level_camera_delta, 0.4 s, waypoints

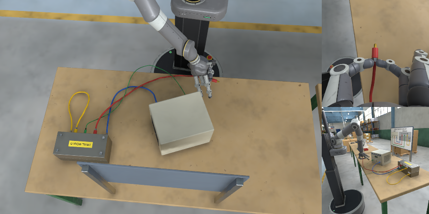R 232 1481 819, 53 82 -20, -32 -3 -95, 3, tips 0 -16 158, 30 110 169, 0 11 161, -30 101 173. Base. Camera 2408, -3 91 40, 100 3 0

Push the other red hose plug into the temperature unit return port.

R446475492505534503497t500512493i500501499m500480487r500499501 B500500500
